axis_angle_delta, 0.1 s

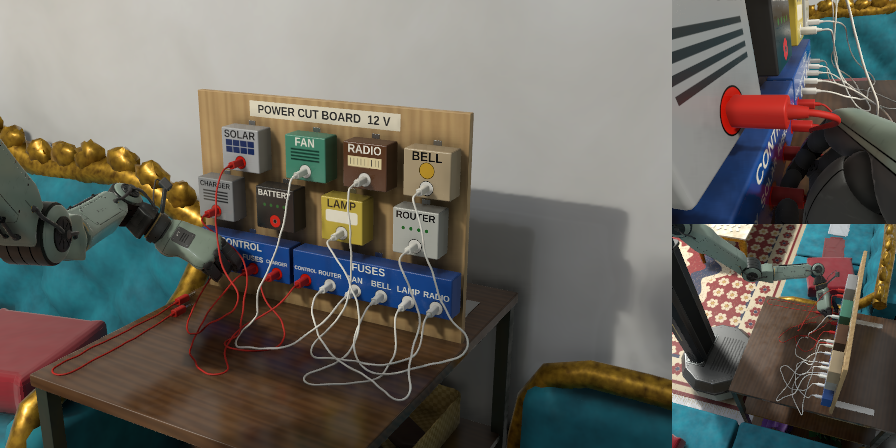R 784 98 75, 65 -7 -76, -9 -100 2, 0, tips 20 44 127, 24 71 131, 8 54 76, -14 52 68. Base. Camera -471 -949 694, 81 50 -31, 52 -85 -1

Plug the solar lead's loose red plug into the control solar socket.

position: 0.0 0.1 0.2; rotation: -0.34 0.86 0.39 0.4; thumb: 0.3 -0.4 0.1; index: 0.0 0.2 -0.1; middle: 0.0 -0.3 1.0; ring: 0.0 -0.4 0.9
base: 0.0 0.0 0.0
